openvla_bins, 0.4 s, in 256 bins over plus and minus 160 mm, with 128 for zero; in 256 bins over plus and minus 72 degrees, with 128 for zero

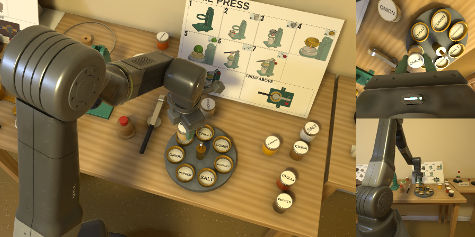R 19 26 992, 0 50 87, 50 75 -43, 41. Base. Camera 957, 0 -50 -87

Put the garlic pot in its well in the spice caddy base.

128 137 143 128 128 128 127 128 128 128
